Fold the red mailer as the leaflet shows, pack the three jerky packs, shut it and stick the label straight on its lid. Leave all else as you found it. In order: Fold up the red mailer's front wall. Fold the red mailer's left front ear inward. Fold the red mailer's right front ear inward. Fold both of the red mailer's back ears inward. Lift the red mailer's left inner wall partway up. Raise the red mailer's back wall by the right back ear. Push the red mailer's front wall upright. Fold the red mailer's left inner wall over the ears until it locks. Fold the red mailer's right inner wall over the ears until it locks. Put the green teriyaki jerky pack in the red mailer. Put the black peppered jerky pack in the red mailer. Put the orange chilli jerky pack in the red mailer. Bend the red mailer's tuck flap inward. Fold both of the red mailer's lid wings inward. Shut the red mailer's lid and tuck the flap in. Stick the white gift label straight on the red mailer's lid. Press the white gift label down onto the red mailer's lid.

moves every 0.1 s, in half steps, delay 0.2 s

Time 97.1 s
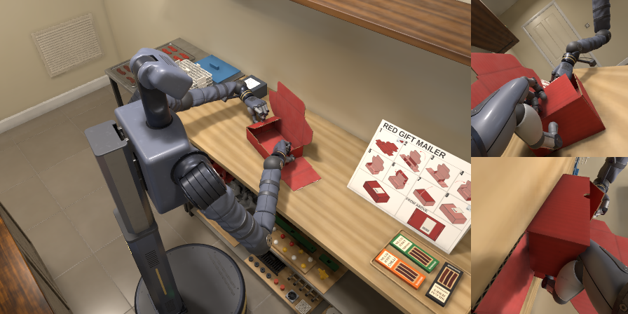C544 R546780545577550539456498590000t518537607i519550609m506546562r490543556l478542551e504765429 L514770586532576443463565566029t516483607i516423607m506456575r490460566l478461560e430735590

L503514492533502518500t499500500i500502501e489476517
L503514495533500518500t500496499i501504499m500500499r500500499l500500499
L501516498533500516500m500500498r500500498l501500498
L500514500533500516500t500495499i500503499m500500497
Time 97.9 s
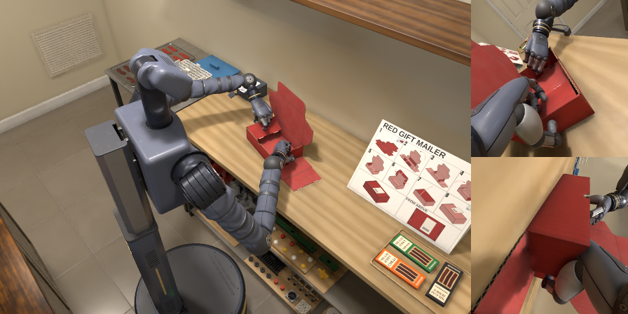C544 R546780545577550538457498590000t518537607i519550609m506546562r490543556l478542551e504765429 L515776585507599487454515588023t516479606i517427606m506456572r490460564l479461558e428727595

L498510503533500516500
L500510504532500517500t501497499i500502501
L500510504532500517500
L498512503533500518500t500497500i500502501e524482499
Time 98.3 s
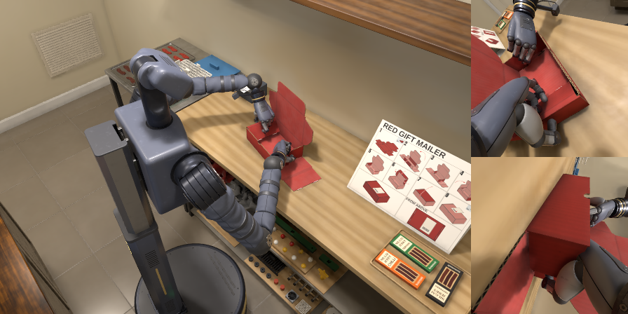C544 R546780545577551538457498590000t518537607i519550609m506546562r490543556l478542551e504765429 L514778587494599512454487588020t516478606i517429606m506456571r490460563l479461557e431723596

L498510503530500516500i500502501
L500506504t500497500
L500504504502500501500i500502500
L500502507497500498500t500496499i500503500
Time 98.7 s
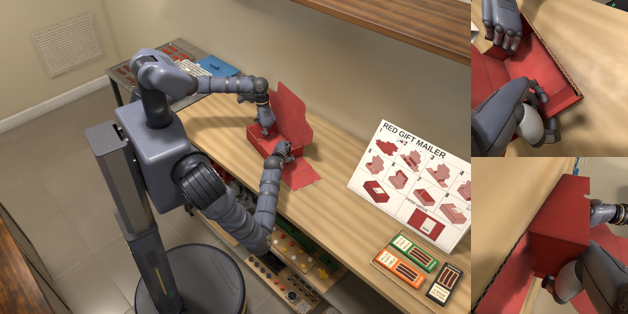C544 R546780545577551538456498590000t518537607i519550609m506546562r490543556l478542551e504765429 L513779588482592535457461582017t516475606i517431606m506456571r490460563l479461557e437720595

L499502509495500497500t501496499m500500499r500500499
L499500509493500496500t501495499i501504499l500499499
L500500507490500496500t501495499i501505499r500499499
L499500506490498496500t500494499i501505499m500501499
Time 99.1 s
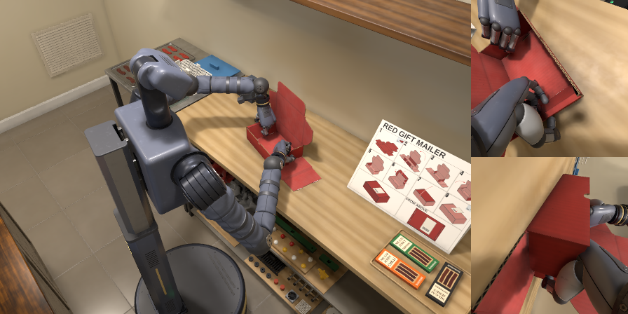C544 R546780545577550539456498590000t518537607i519550609m506546562r490543556l478542551e504765429 L513780589483592534458462582014t517473606i517433606m506456571r490460563l479461557e437720595

L499500506492498497500t500493499i501505499
L499502506503500502500t500492498i501506498m500501498r500500499l500500499
L500502504515500507500t500491497i500507498
L500502504512500507500i501507498
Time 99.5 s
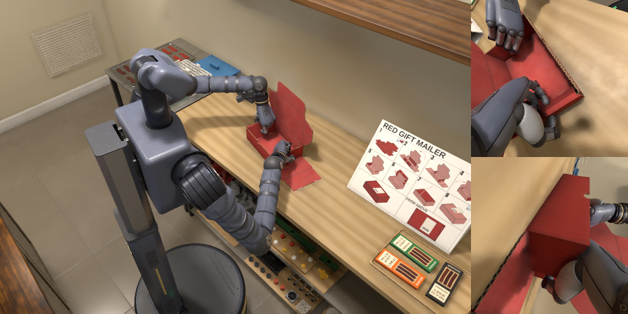C544 R546780545577550539456498590000t518537607i519550609m506546562r490543556l478542551e504765429 L513779589485594529456467584011t518471606i518435606m506455570r490459562l479460556e435720596

Lt500490496i501508498r500500499
Lt501489495m500500499
Li501509497l501500499
hold
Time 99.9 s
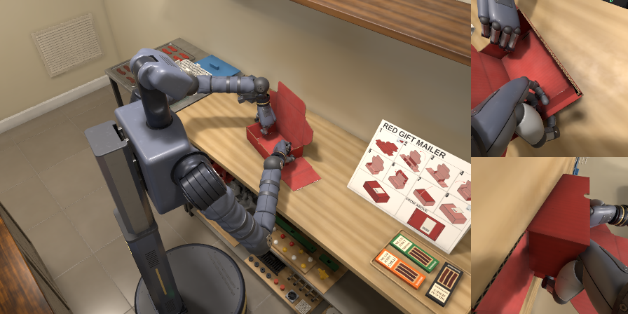C544 R546780545577550538457498590000t518537607i519550609m506546562r490543556l478542551e504765429 L513779589481592536458460581010t517471607i518435606m506456569r490459561l478460555e437720595

Lt501488494i502510497m500500499r500499499
L500500504497500498500
L500498504493500496500t501486493i502511496l500500499
L500498504492500497500
Lt501486493i502513495m500500499r499500499
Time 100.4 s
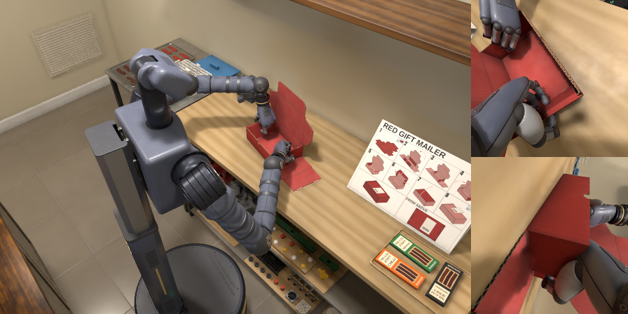C544 R546780545577550539457498590000t518537607i519550609m506546562r490543556l478542551e504765429 L513779589483592534457462582010t518470607i518435606m506456567r490458560l479460554e437720596

L502504504505500503500t501485492i502514495l500499499
L502506504511500505500
Lt501483491m500500499r500499499
hold
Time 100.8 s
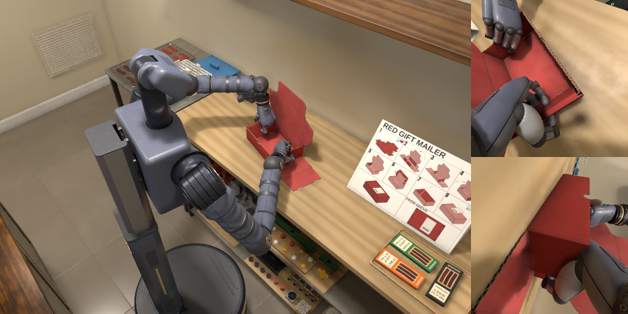C544 R546780545577550538457498590000t518537607i519550609m506546562r490543556l478542551e504765429 L513779589482592534458462582009t518470607i518436605m506456566r490458559l478459553e437720595

Lt501481489i502514495
hold
hold
L498508503494500499500t502480488i503515494m500499499r500500499l500500499
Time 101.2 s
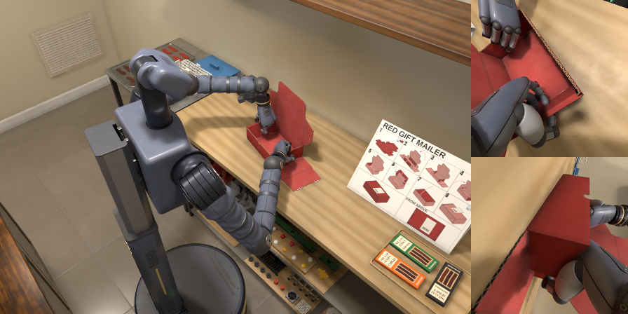C544 R546780545577550538457498590000t518537607i519550609m506546562r490543556l478542551e504765429 L514779589482592536458460581009t517470607i518436605m506456565r490457558l478459553e437720595

L498510503487500494500
L498508503479500489500
L498506503476500490500t502479489i502516494m500500499r500500499
L498508503494500499500
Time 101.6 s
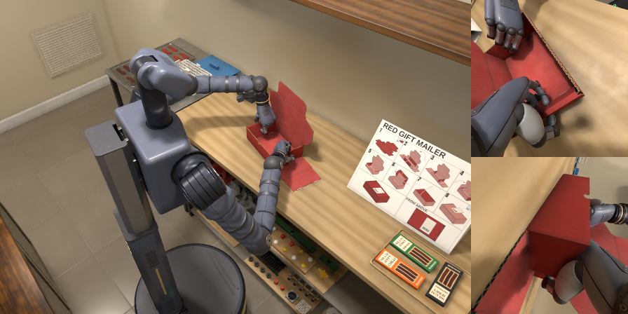C544 R546780545577550538457498590000t518537607i519550609m506546562r490543556l478542551e504765429 L514779589486595529456468584008t518469606i520438605m506454564r490458558l478459552e436720596

L498512503517500511500t502478488i501515493r500499499l500499499
L497514501527500517500
L499514502528500515500
R502506501 Lt502478487i502512496m500501499r500500499
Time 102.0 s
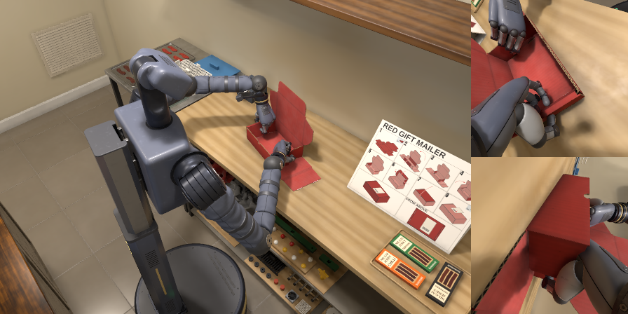C544 R546780545577550538457498590000t518537607i519550609m506546562r490543556l478542551e504765429 L513779589484594530456466583007t518469606i518440604m506454563r490457557l478458551e435721596

L500506500501500503500t503477487i502511498
L500502500494500499500i502511497
L500500500494500499500t503477485i502512496
Lt503477484
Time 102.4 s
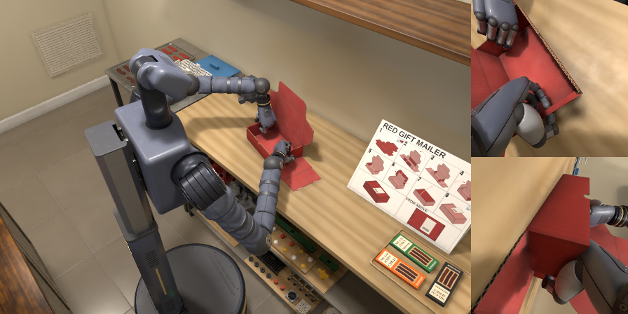C544 R546780545577550539457498590000t518537607i519550609m506546562r490543556l478542551e504765429 L513779590480590538458457580003t518467606i519444604m506454563r490457556l478458551e438720595

L502504501498500499500
hold
hold
L500508500503498502500
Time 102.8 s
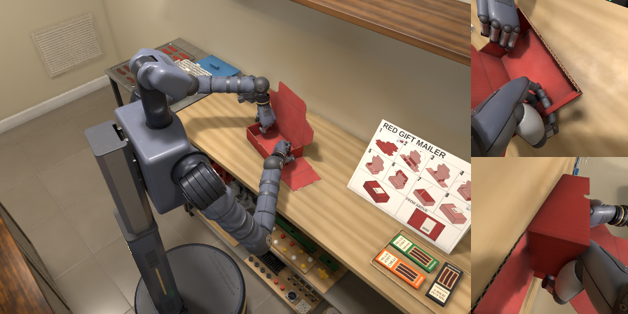C544 R546780545577550539457498590000t518537607i519550609m506546562r490543556l478542551e504765429 L513779590482591537458459581002t518466607i520444605m506454563r490457556l478458551e437720595

L500512500508498505500t502480486i501510496
L500514500510500506500t502483488i501507498
L500518500508500505500t501484489i500506499e511496497
L502522501506498506500t501486490i500505500
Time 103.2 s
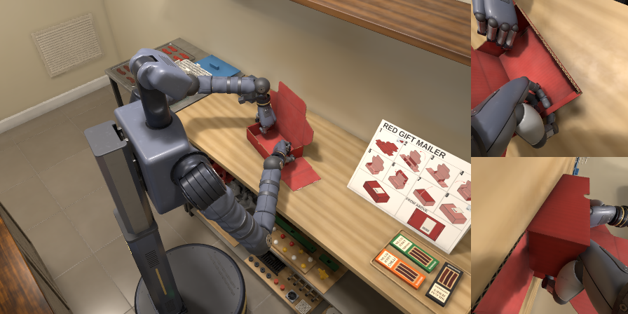C544 R546780545577550539457498590000t518537607i519550609m506546562r490543556l478542551e504765429 L513779590480589540459455579002t518466607i519444604m506455563r490457556l478458551e438720595

L500524500504498505500t501487491i500503502
L500526500t501488494i501505500
L500528500501500503500t501489494
L500528500i500504501
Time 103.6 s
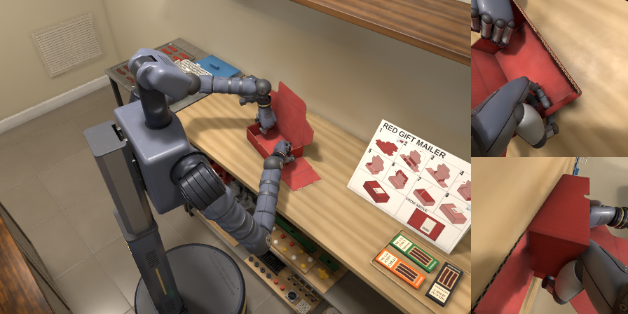C544 R546780545577550539457498590000t518537607i519550609m506546562r490543556l478542551e504765430 L513779590478587544459451577002t518467606i519443603m506455562r490457556l478458551e440719595

L500524500
Lt500489494i499501504
hold
hold
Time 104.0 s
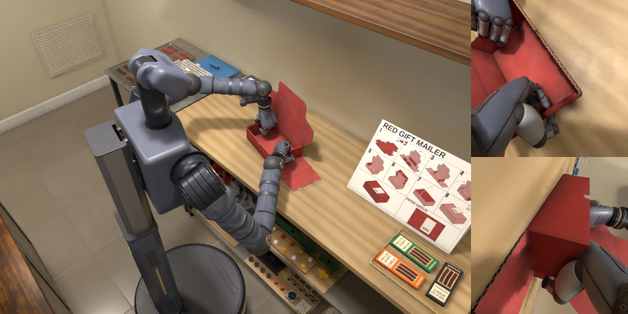C544 R546780545577550539457498590000t518537607i519550609m506546562r490543556l478542551e504765429 L513781590478587544460450577002t518467607i520445601m506455562r490457556l478458551e440719594

L500518500t500494497i500501502
L500516500499500502500t500500499i500501500
L500512500t500502500i500499500
L498508499497500501500t500503500i500497500
L500500500t500504501i499496501
L500490500497500498500t500500499i500499500
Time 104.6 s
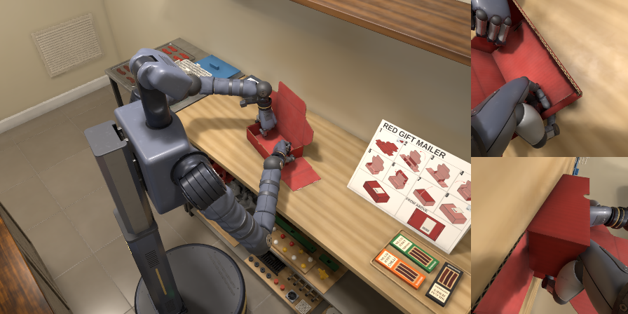C544 R546780545577550539456498590000t518537607i519550609m506546562r490543556l478542551e504765429 L513782590477587544460450577004t519469607i520445600m506455562r490457556l478458551e440719594

L503464499488500493500t499505499i499493503m500501503r500501502l501501502
L502438497479500489500i498491505m500501506r500501504l500501503
L502426497474500489500i498491505m500500506r500503505l501502505
L502432497474500489500t499501500m500500506r500501506l500501503
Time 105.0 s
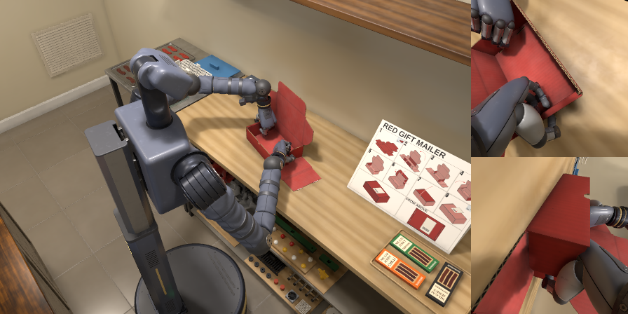C544 R546780545577550539456498590000t518537607i519550609m506546562r490543556l478542551e504765429 L513779590480589540459455579009t518472607i519441602m506456563r490457556l478458551e438719595

L504460498484500492500i499497502m500500506r500500504
L503488499r500499503l500500502
Lm500500503r500500502
hold
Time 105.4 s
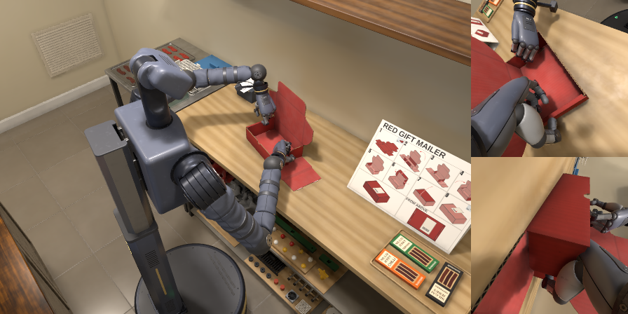C544 R546780546577550539456498590000t518537607i519550609m506546562r490543556l478542551e504765429 L514765588488596525456472585017t517476607i517432607m506456571r490459563l478460556e434716598

Lr500501501l500500502
hold
Ll501500501
L500502500l501501501
hold
Rt501523482i505481483
hold
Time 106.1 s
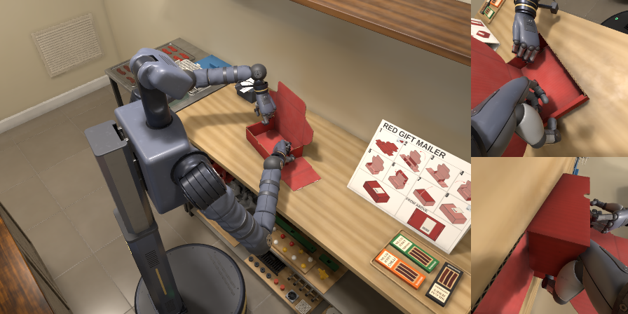C544 R546780546577550539456498590000t518537607i519550609m506546562r490543556l478542551e504765429 L514765588487596524456473585017t517476607i517431608m506456574r490460566l479461559e435716598

hold
R504504498498498503500t500513492i503489492 L500500493499484497500t501495500i501505500
R507502497493496512500t500499500i500499500m500500501 L498498485499470494500
R509500496490494513500t500498500i500501500 L497496479497464493500
R509494496490494515500t501499500 L497496479497464493500t500498500i500502500
R505478496490496524500t501499499i500502500 L497498479497464493500t500498500
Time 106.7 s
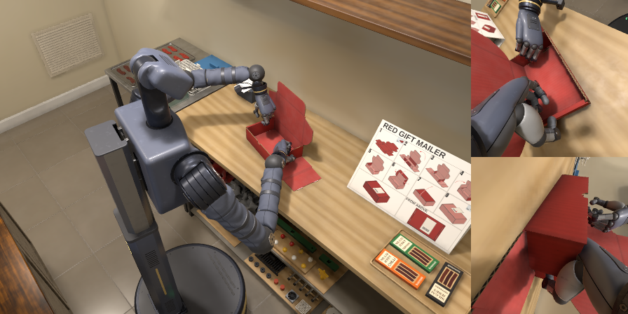C544 R546780545574555538455498589000t517537607i519550609m506546562r490543556l478542551e507763429 L514765587487597523446474580012t518473607i518435608m506456574r490460566l479461560e432717598

R499460497490496531500t500498499i499504500 L497496479498464492500t499500499i500503499e471496508
R495452497488494535500t499490499i498514499m500499504r500498504l500499504 L494498480498464492500t500495497i501508497m500500497r500499498l500500498
R493452496488494535500t499485501i498520499m500498507r500499504l500499503 L494496480497466493500t500499500i500499500m500500501r500500501l501500500
R495454497488496535500t498484503i498520499m500500506r500498506l501498505 L497498479497466493500t500501501i499497501m500500501r500500501l500500501
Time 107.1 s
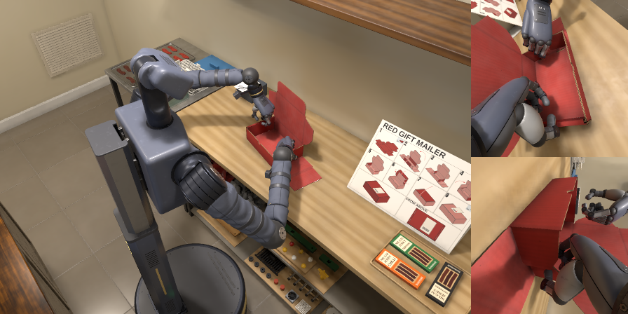C544 R547776544562570536452497588000t518534607i519553609m506546563r490543556l478542551e516757431 L513765582486598517425479562008t518470606i518437608m506457574r490460566l479461560e425717600

R495458492489496536500t499491500m500500506r500500504l500500503 L497498479497464493500l500500501
R498464477494498536500t499496499m500499505r500500503l500500503 L495498478497464493500
R501472461497504536500r500500502l500500502 L496496481500464493500
R504480444499508535500r500500502 L496496481500464493500
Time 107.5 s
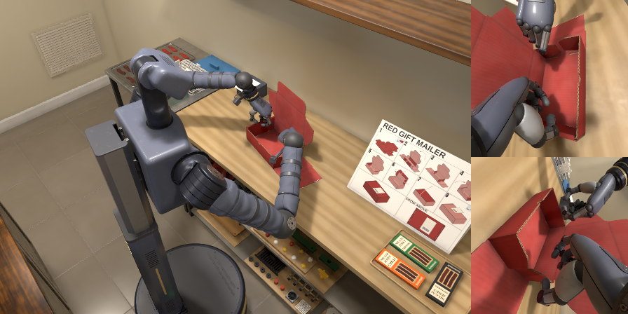C544 R545767543540587531450492586028t516517608i516576608m506545570r490541562l479540556e524750435 L512764577488599511410484540008t517470606i518437608m506457574r490460566l479461560e420718600

R505488432504510535500m500500501r500500502l500500501 L495496478497464493500
R504492425505512534500l500500501 L495496478497464493500
R506494426505512534500r500499501e483514440 L495498478497464493500
R507498432504512535500r500499501 L495496478497464493500
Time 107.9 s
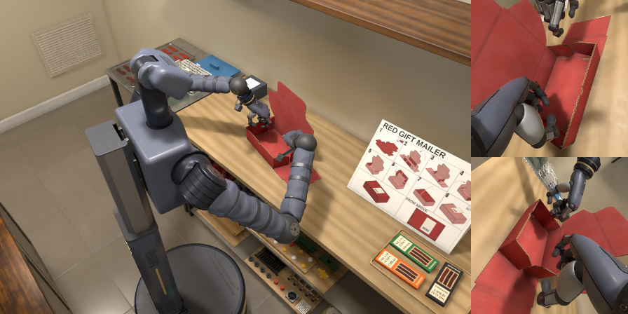C544 R544762531517594530458479589029t516516607i516577608m506543574r490541565l478540558e526750427 L511763573490599507402489514009t517470606i518436608m506457574r490460566l479461560e417719600

R509510437505510534500 L497498479499466494500
R513538437515506526500l501499501 L496498481499466494500
R517568440525502516500 L496500481497464493500
R514590455530500512500 L494500482497464493500
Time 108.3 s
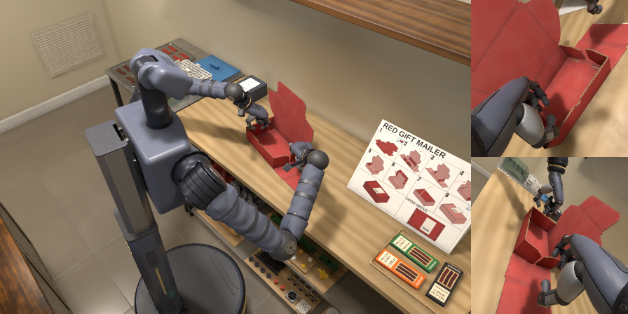C544 R545762516495594533473467590029t516516607i516577608m506543574r490540566l478540559e522752415 L510763568494600503401495487009t517470606i518436608m506457574r490460566l479461560e417722599

R509594475530500509500 L496504483499466494500
R504562490518502504500 L498526485500472496500e512522489
R501522498 L498544485499482497500
L496532491
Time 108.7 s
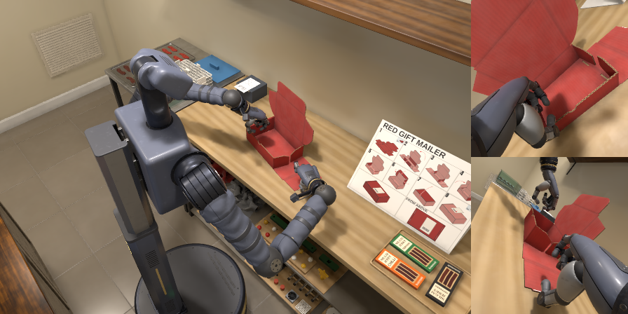C544 R547779507486584552478446581029t516516607i516577608m506544574r490540566l479539560e509760407 L509763564499600500408499461009t517470606i518436608m506457574r490460566l479461560e419726597

R500500500 L498510496500498500500
L498500499
hold
L500500500
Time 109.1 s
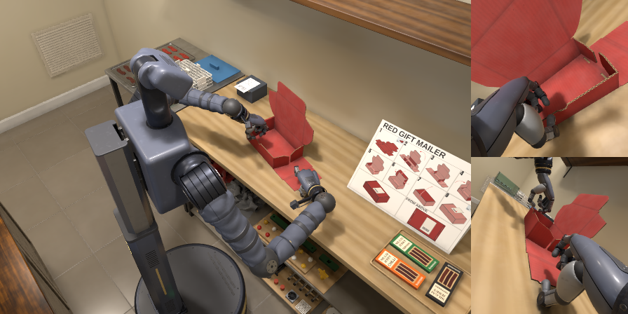C544 R548782507486583554479444580029t516516607i516577608m506544574r490540566l479539560e507761407 L509769562500600500412500453009t517470606i518436608m506457574r490460566l479461560e420730595

hold
R498498499
R496496500 L500498500
hold
hold
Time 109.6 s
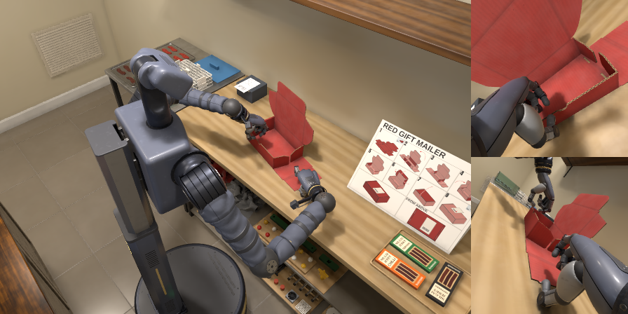C544 R547782507486583554479444580029t516516607i516577608m506544574r490540566l479539560e507761407 L509769562500600500412500453009t517470606i518436608m506457574r490460566l479461560e420730595

hold
R504500500500498500500 L500516500
R509502501 L500534500
R506502501 L501540498500498500500
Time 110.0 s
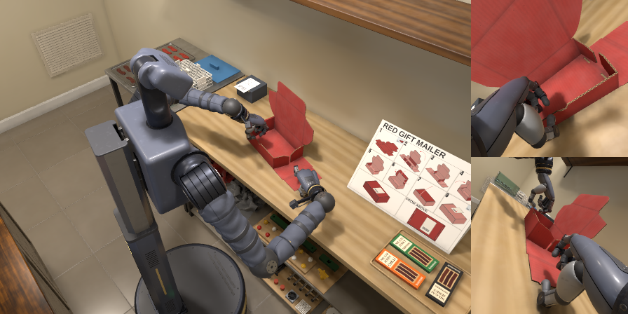C544 R547781507486583554479444580029t516516607i516577608m506543574r490540566l479539560e507761407 L509769562500600500412500453009t517470606i518436608m506457574r490460566l479461560e420730595

L503536499
R500500500 L498522499
hold
hold
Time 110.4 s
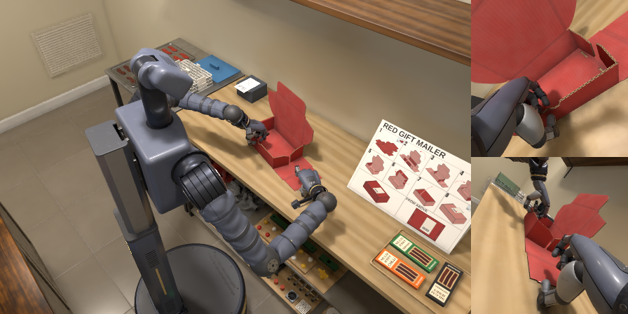C544 R548782507485583554478444580029t516516607i516577608m506543574r490540566l479539560e508760408 L509777561500600500412500453009t517470606i518436608m506457574r490460566l479461560e419733594

Lt500496500i500504500
Lt500495500i500505500
L500500500
Li500505500
Lt500503500i500505500
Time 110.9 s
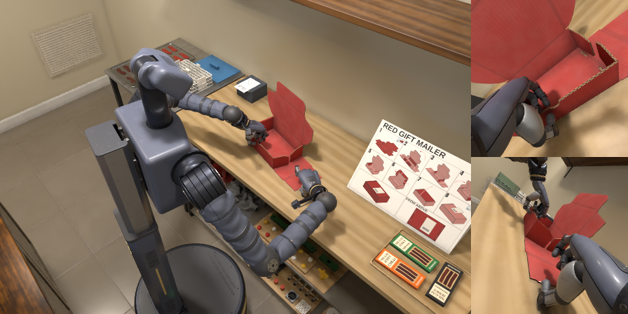C544 R548782507485583554478444580029t516516607i516577608m506543574r490540566l479539560e508760408 L509777561500600500412500453004t517467607i518439608m506457574r490460566l479461560e418733593

Li500505500
Li501505500
Lt500497499i500502499
L500500500t501489495i502508494m500500498r500500498l500500498
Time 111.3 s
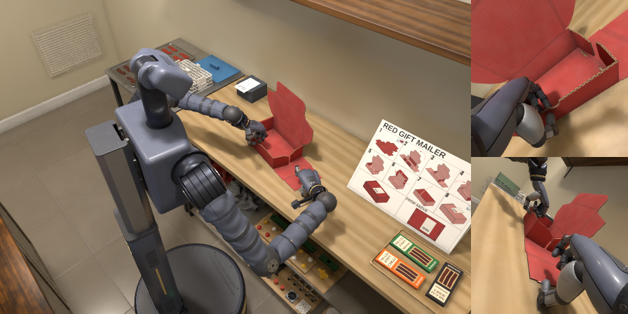C544 R548782507485583554478444580029t516516607i516577608m506543574r490540566l479539560e508760408 L509777561500600500412500453003t517468607i519445608m506457574r490460566l479461560e418733593

Lt502481490i503514489m500500497r500500497l501500497
Lt503479487i504517487m500500497r500500497
Lm500500497r500500497l501499497
L502498501499500502500t503478487i504517488m500500497r500500497
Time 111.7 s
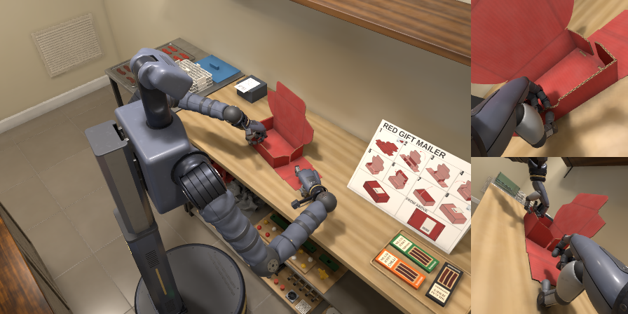C544 R548782507485583554478444580029t516516607i516577608m506543574r490540566l479539560e508760408 L509777561500600500412500453000t518464605i520450605m506456573r490460564l479461558e419733593

L507484504495500508500m500500497r500500497l500500498
L514468508492500516500t503479485m500500497r500500497l500500498
L518460509491500518500i504517486m500500497l500500498
R499500502 L518462509489500517500m500500497r500499497l500499498
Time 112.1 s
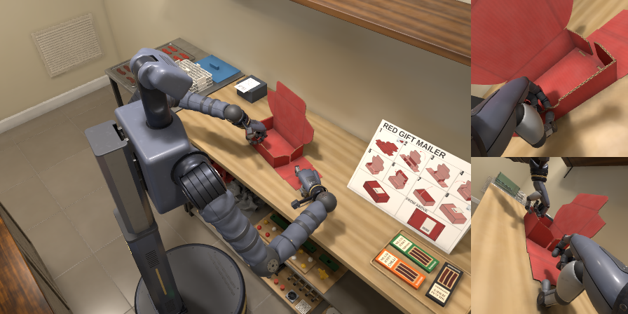C544 R548782507485583554478444580029t516516607i516577608m506543574r490540566l479539560e508760408 L510776562497600498412497453000t517464607i519450607m506455570r490460561l479460555e420732594

R492500514 L511476505493500512500
R484500530 Lm500500497l500499498
R479498537 L500500500r499499499
R481498535 L497504501501500498500
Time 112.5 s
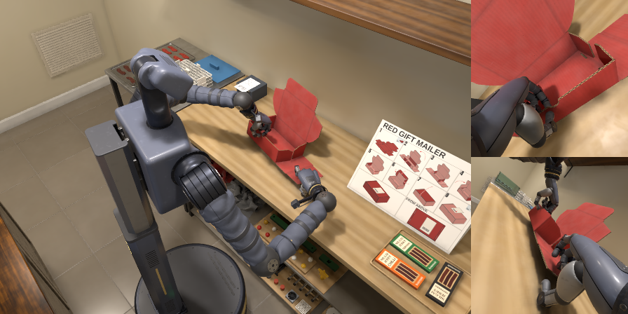C544 R548782508485583554478444580029t516516607i516577608m506543574r490540566l479539560e508761408 L513769563485599492413483453000t517464606i520450607m506455567r491459557l479459552e427729594

R489500521 L490516496505500492500m500500498r499499499l500499500
L484530492510500485500
L485532490510500485500e468510501
L490526494506500487500
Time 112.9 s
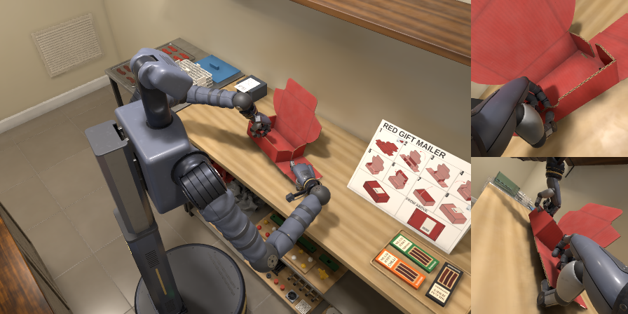C544 R544782515485583554478444580029t516516607i516577608m506544574r490540566l479539560e508762412 L512770563488599493413486453000t517464606i520450607m506455564r490458556l478459551e426729594

L493524496504500490500
L492524495504500493500
L495514497503500495500
Rt500501500
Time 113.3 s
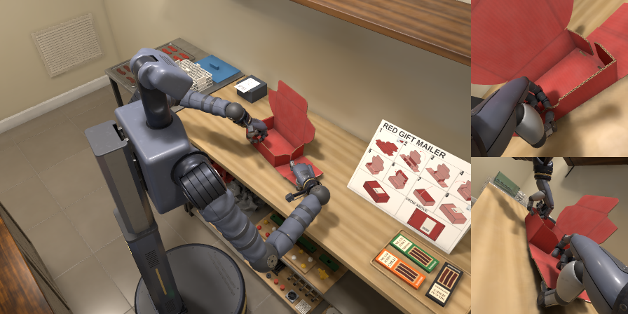C544 R544782515485583554478444580029t516516607i516577608m506544574r490540566l479539560e507762412 L510776562498600498412497453000t517464606i520450607m506455563r490458556l478458551e420732594

hold
hold
R503480507503496502500
R505458515508492503500t500500499
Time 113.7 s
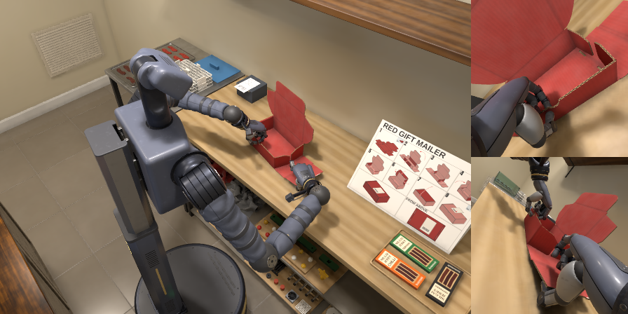C544 R544782515485583554478444580029t516517607i516577608m506544574r490540566l479539560e507762412 L509777562501600500412501453000t517464606i520450606m506455563r490458556l478458551e419733594

R499444521512494503500
R490440524514500504500
R481438531514500504500
R477440540510498504500
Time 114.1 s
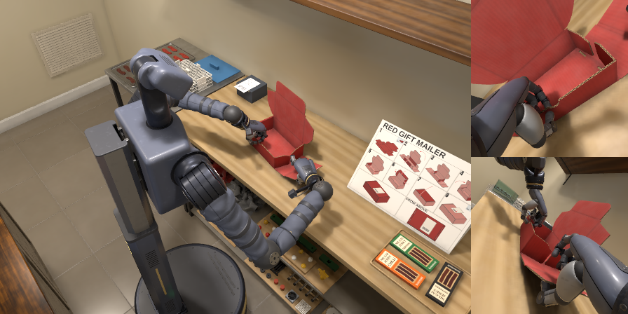C544 R544774518482579558476439576028t517517607i516577608m506544574r490540566l479539560e510761415 L510777562501600500412501453000t517464606i520450606m506455563r490458556l478458551e419733594

R473448547505492503500
R468454551502486501500
R465466552500482500500
R467474553500478500500
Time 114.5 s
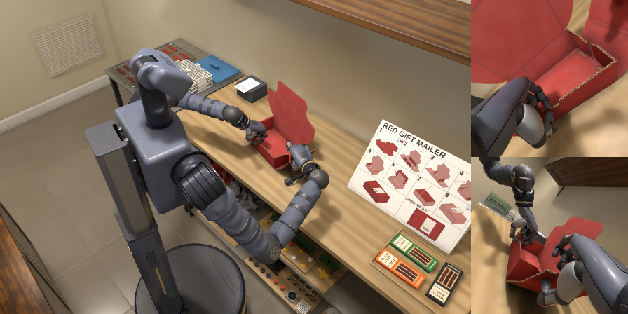C544 R539761526479574563476433571028t516517607i516577608m506544574r490540566l479539560e511761420 L509777561501600500412501453000t517464606i520450606m506455563r490458556l478458551e419733594

R469484549500478500500
R472490544500482500500
R478496536500490500500
R483500527
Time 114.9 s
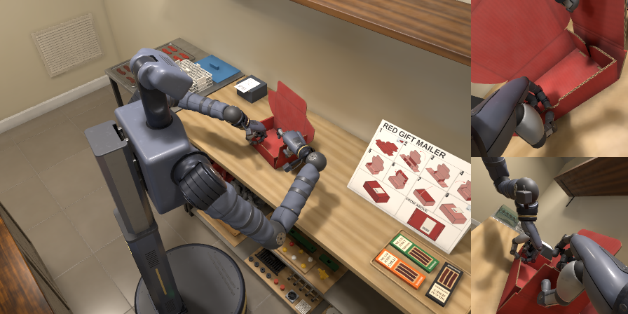C544 R531755537469574559466433566029t516517607i516577608m506544575r490540566l479539560e516758432 L509777561501600500412501453000t517464606i520450606m506455563r490458556l478458551e419733594

R485506524498500499500t500499500
R487508525495500497500e508492510
R487510525493500496500e518486504
R487514525493500496500e513488506
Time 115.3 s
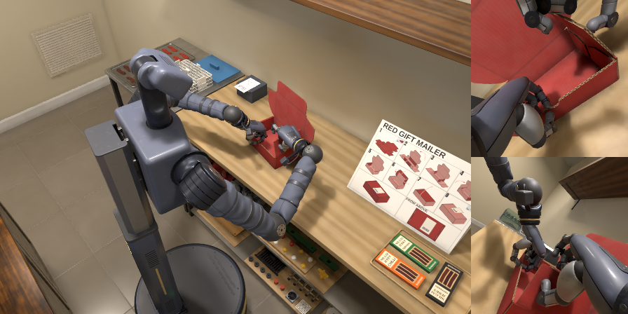C544 R527755543467575557462434565029t516517607i516577608m506544574r490540566l479539560e516757438 L509777561501600500412501453000t517464606i520450606m506455563r490458556l478458551e419733594

R487518525493500496500
R488520523492500495500
R490524520489500495500
R494522510487502494500t500501500
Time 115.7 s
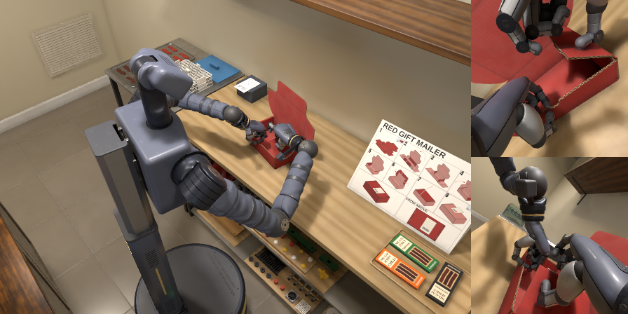C544 R524758548469579553460439568029t516516607i516577608m506544574r490540566l479539560e519754440 L509777561501600500412501453000t517464606i520450606m506455563r490458556l478458551e419732594

R514502478488504493500e510496485
R536480442488506493500e518494460
R548470424488510493500t500499500
R548468426489514495500
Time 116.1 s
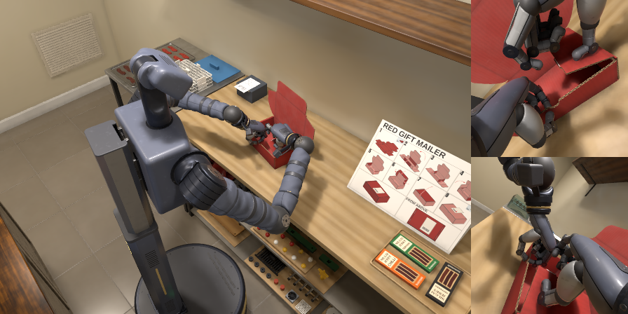C544 R524761548474585546458447574028t516517607i516577608m506544574r490540566l479539560e520753440 L509777561501600500412501453000t517464606i520450606m506455563r490458556l478458551e419733594

R555474435492520497500
R560484441494522499500
R572498448497518498500
R578514454500512500500
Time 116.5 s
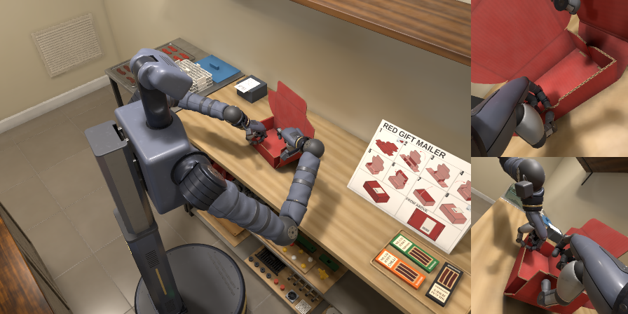C544 R535755532482589541465455582029t516516607i516577608m506544574r490540566l479539560e525750427 L509777561501600500412501453000t517464606i520450606m506455563r490458556l478458551e419733594

R571534455510506504500
R557548451519502507500
R538560455525502509500
R524566465530502509500
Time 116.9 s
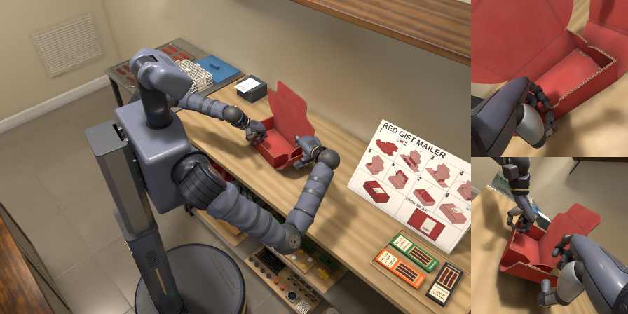C544 R551758521486589544473454584029t516516607i516577608m506544574r490540566l479539560e525750419 L509777561501600500412501453000t517464606i520450606m506455563r490458556l478458551e419733594

R508568486532500508500
R498564503530500509500
R496540507517500506500
R498514503506500501500
